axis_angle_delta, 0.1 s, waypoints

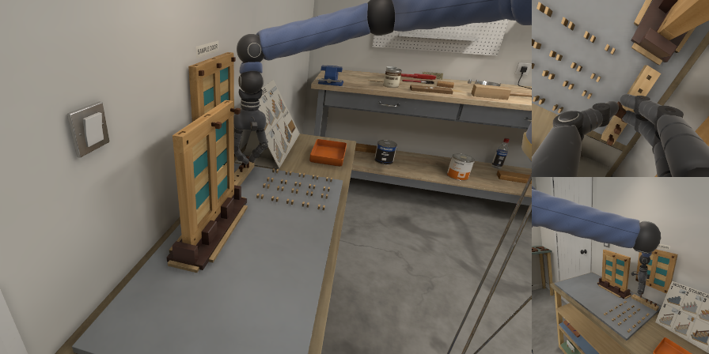R 850 -422 124, 3 0 -100, 90 44 2, 3, tips 0 -14 176, 15 9 176, -15 14 178. Base. Camera 492 643 637, 23 -85 -46, -96 -28 4

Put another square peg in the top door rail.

position: -4.8 2.9 2.3; rotation: 0.85 -0.46 -0.26 14.6; gripper: 0.0; thumb: 0.0 0.5 -0.2; index: 0.0 0.0 0.0; middle: 0.0 -0.6 -0.2
base: 0.0 0.0 0.0
